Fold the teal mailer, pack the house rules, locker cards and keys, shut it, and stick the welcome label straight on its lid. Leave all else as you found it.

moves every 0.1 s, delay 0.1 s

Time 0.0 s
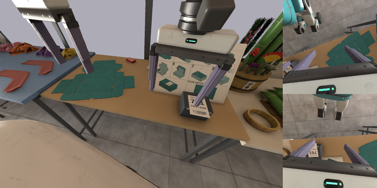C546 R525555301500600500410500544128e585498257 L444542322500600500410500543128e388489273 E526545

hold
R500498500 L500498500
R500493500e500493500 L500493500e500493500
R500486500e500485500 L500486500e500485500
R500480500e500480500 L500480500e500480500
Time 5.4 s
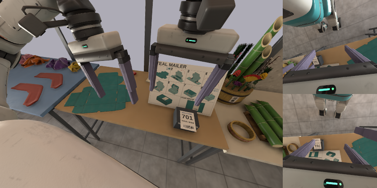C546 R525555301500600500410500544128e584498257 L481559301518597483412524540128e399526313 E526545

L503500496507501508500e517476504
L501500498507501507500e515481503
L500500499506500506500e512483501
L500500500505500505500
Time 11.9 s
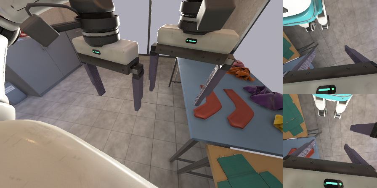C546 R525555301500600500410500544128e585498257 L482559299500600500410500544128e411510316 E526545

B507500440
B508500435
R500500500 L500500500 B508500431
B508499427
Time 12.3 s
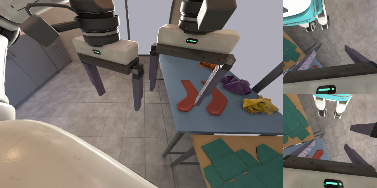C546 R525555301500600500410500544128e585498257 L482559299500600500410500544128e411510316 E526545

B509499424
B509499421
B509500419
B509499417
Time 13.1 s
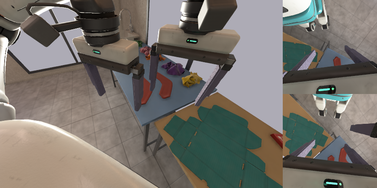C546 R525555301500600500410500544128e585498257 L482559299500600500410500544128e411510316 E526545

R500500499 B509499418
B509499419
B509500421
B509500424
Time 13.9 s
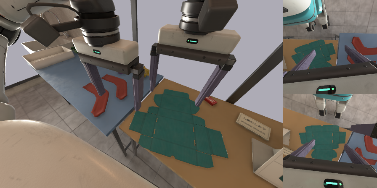C546 R525555301500600500410500544128e585498256 L482559299500600500410500544128e411510316 E526545

B507500446
B506500451
B505500456
R499500500 B504500462
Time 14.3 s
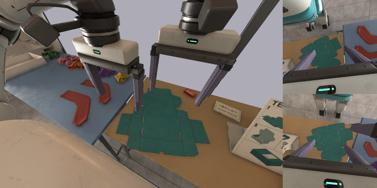C546 R525555301500600500410500544128e585498256 L482559299500600500410500544128e411510316 E526545

B503500468
B503500475
B502500482
L499500500 B501500489
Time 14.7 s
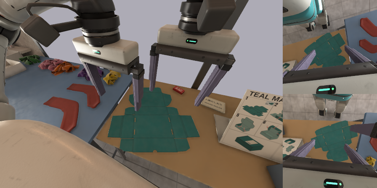C546 R525555301500600500410500544128e585498257 L482559299500600500410500544128e411510316 E526545

R499499500 B501500495
hold
hold
hold
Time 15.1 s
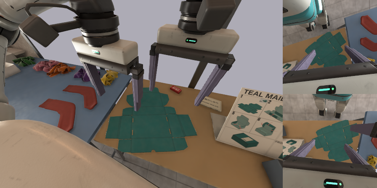C546 R525555301500600500410500544128e584498257 L482559299500600500410500544128e411511316 E526545

hold
E493501
E470505
E440511
E415515
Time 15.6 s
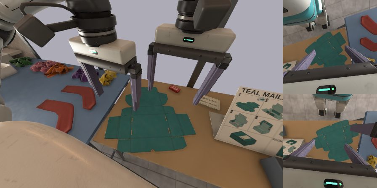C546 R522555302500600500409500540128e583498260 L479559299500600500409500541128e408510313 E524546

E409516
E427513
hold
hold
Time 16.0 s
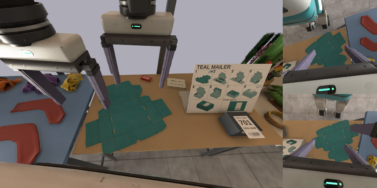C550 R495553306500600500400500506128e568496287 L456558288500600500400500506128e385509276 E504549

hold
hold
hold
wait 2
R506523509500493500460 L495522503500500500460
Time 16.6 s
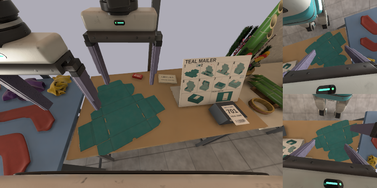C550 R490553305500600500400500500128e564496292 L453558285500600500400500500128e382509268 E500550

R513546518500487500460 L491544507500500500460
R515555523500485500460 L489553509500500500460
R515554522500484500500 L489552508500499500500
R515554520500484500500e513528509 L489551507500493500500
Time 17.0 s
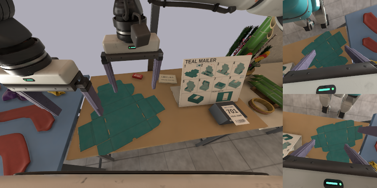C550 R495569311500600500401500484128e568506296 L449573287500600500400500500128e378517267 E500550

R515554521501484500460 L490551507501487500460
R515553522501484500460 L490551508501484500460
R515553521500486500460 L490551508500484500460e493517494
R515553521500491500460 L489551508500484500460
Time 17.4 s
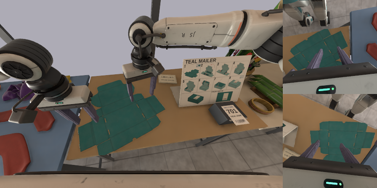C550 R501593321500600500408500461088e573519300 L445596291500600500401500483052e374528265 E500550

R515554521 L489551508501484500468
R515554521501499500460 L490551508501484500500
R513553519501500500460 L491550507501485500500
R509548513501500500460 L494544504501491500500
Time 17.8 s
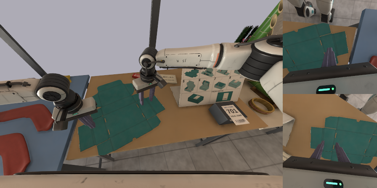C550 R508616330500600499412500453048e575532302 L440618294500600499408500460000e373536264 E500550

R504541506501500500460 L498535502
R501527502 L500523501
R500514501500500501472e498504500 L500513500
R500507501 L500507500
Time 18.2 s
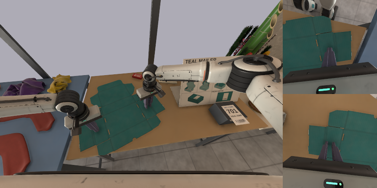C550 R510634333500600500412500453007e574542302 L439634295500600500412500453000e374542265 E500550

R500506500 L500506500
L500504500
R498504498500500500500
hold
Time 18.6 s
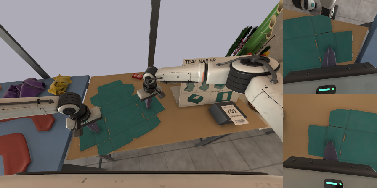C550 R511636334500600500412500453000e573543302 L438636296500600500412500453000e374543266 E500550

hold
hold
hold
R507505492499504501500 L504504504499504499500
R515505486499507501500 L508504508499507499500
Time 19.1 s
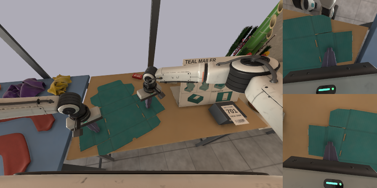C550 R511636334500600501412500453000e573542302 L439636296500600500412500453000e374543266 E500550

R520506483499508500500 L511505511500508500500e510500515
R521506483499509499500 L511505512500509500500e510499515
R522506482498509499500 L512505512500509499500
R522506481498508499500 L512505512500509499500
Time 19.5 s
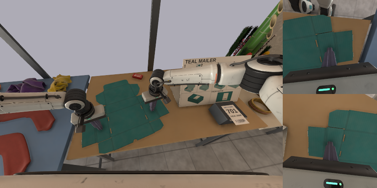C550 R518635328499600501406500465000e582541301 L442635300500600500407499464000e378542271 E500550

R522506481499508500500 L513505512500509499500
R521506482499509500500 L513505512500509499500
R521506481498509499500 L513505512500509500500
R520506481498509499500 L513505512500509500500
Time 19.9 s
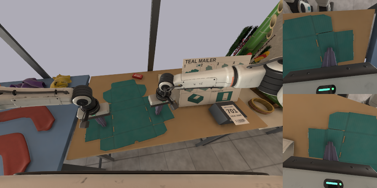C550 R526635322499600502403499477000e591539297 L447635304500600500403500476000e382543276 E500550

R520506481498509499500 L513505512500508499500
R520506481498509499500 L514505512500508499500
R519506481498509499500 L514505512500509500500
R519506481499508499500 L515505512500509500500
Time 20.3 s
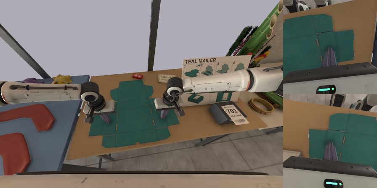C550 R533635315499600501401499489000e599539294 L452635309500600500401500489000e386543281 E500550

R519506481499508499500 L515505511500508499500
R518506482498508499500 L514505511500508499500
R513506487498506499500 L509505507500505500500
L504505504500502500500
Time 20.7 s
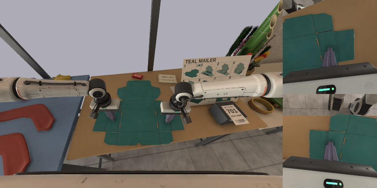C550 R539635308499600501400499500000e606538289 L458635313500600500400500500000e392543286 E500550

hold
hold
R502505492 L499504499500501500500
R500505488499502499500 L498504498500502500500
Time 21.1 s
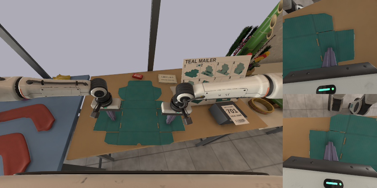C550 R540635308499600501400499502000e607538288 L458635313500600500400500501000e393544286 E500550

L497503497
R500503493 L497500497
R501491493 L496487494e495490497
R503478491 L494473489e490484493
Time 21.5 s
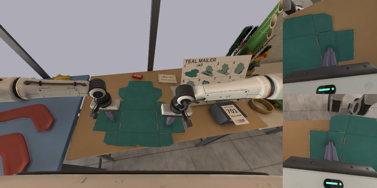C550 R540635305500600500400500503000e607538288 L457635312500600500400500503000e392543285 E500550

R505473485500500499500 L491472478e486485488
R507478476500499498500 L486481467500500501500e481489483
R509483471 L484486463500499502500
R510485470499499499500e511490489 L484486463
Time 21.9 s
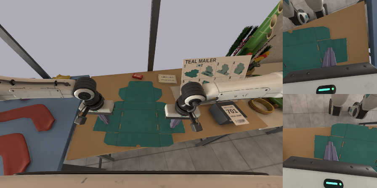C550 R542625297501600501400501502000e611533285 L453625301499600501400499503000e385537280 E500550

R510485470499499498500 L485486463499499502500
R509486472 L485487465
R505492483 L491493478
R502497494
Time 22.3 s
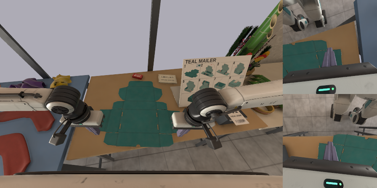C550 R546619285503600500400503502000e615530280 L447619286497600500400497501000e377535271 E500550

L500500500
hold
R500504500 L500503500
R499520500 L500520501
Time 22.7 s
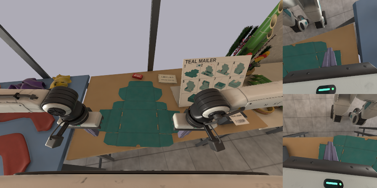C550 R546619284503600500400503502000e616530280 L446619285497600500400497501000e377535270 E500550

R499536501 L500537501
R500540500 L500540501
R500534500 L499533501
R500519500 L499519500e503505503
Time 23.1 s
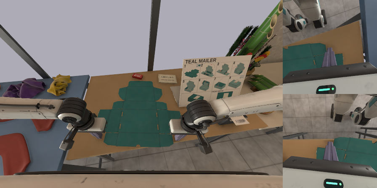C550 R546633284503600500400503502000e614537282 L446633286497600499400497501000e378541271 E500550

R500506500 L500506500e503499503
Le501499501
Re499497501 L500500499
hold
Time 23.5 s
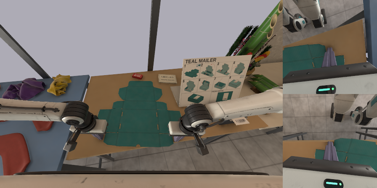C550 R546636284503600500400503502000e613540283 L446635286497600500400497501000e379542273 E500550

hold
R498502500 L502502500
R495503500 L505503500
R494502500 L506502500
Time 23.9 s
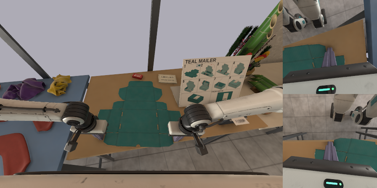C550 R545636284503600500400503502000e612539283 L447636286497600500400497501000e379543273 E500550

R493502500 L508502500
R494501500 L507501500
R495499500 L505499500500501499500
R496495500 L503494500
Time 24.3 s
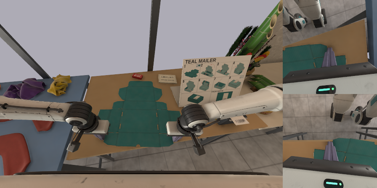C550 R544636284504600500400504502000e611540285 L448636286496600500400496501000e381543275 E500550

R495488501500500501500 L504488500
R494483501 L506483500
R491481500 L509481500
R489481500 L511481500
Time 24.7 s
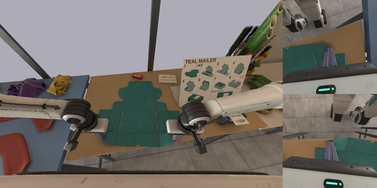C550 R543631284505600500400505502000e610537285 L449631286496600500400496502000e381541275 E500550

R486482500 L514482500
R484484500 L516485500
R486488500500500503500 L514488500500500498500
R504498500500500507500 L496497501500500493500
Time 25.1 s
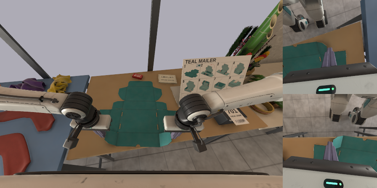C550 R539623284505600500400505502000e607534287 L453623286496600500400496502000e383538278 E500550

R522509500500500513500 L478508501500500487500
R520524499501500516500 L480524500500500483500
R506534499501500517500e533518458 L494535499500500483500
R495524500500500515500 L505525501500500486500
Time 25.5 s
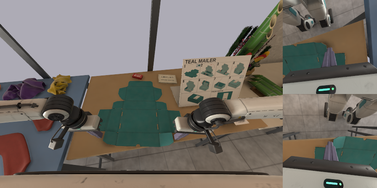C550 R544630284485599500401485502000e622537273 L448630286515599499401515501000e372540262 E500550

R489505501500500511500 L511505501500500489500
R486492500 L514491500
R485487500501500502500 L515487499500500498500
R480486500500500503500 L520486499500500497500
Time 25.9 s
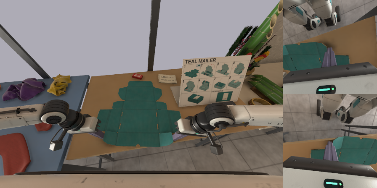C550 R541632284473596500404473502000e627540266 L451631286527596499404527501000e369542255 E500550

R476488500500500505500 L524488499500500495500
R479489501500500507500 L521489500500500493500e502497505
R481489501500500508500 L519489500500500492500
R482495500500500505500 L519495499500500495500
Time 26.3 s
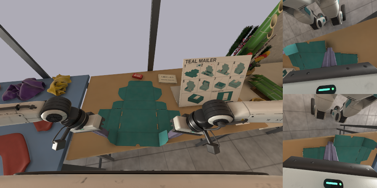C550 R532626284465594500406465502000e625539269 L460626286535594499406535501000e370541258 E500550

R481502500 L519502499
R482507501 L517507500500500499500
R485509501e487506516 L515509500
R487511500e488505514 L513510499
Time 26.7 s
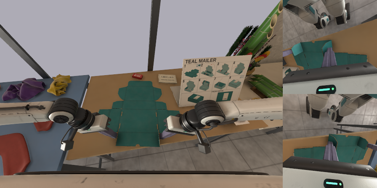C550 R524627285463593500407463502000e621541274 L468627285538593499407538502000e373543264 E500550

R488512500 L512511500
R487510500500500499500 L513511500500500502500
R486509500500500496500 L514509500500500504500
R487508501500500494500 L513508499500500506500
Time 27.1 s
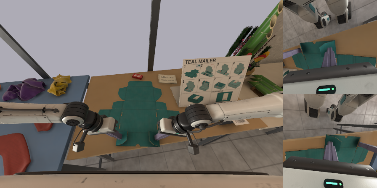C550 R519632285464593500407464502000e615544280 L474632285536593499407536501000e378546270 E500550

R490507501500500492500 L510507500500500508500
R493505500500500493500 L507505500500500507500
R496502500500500495500 L504501501500500505500
R507494500500500500500 L493494500500500500500
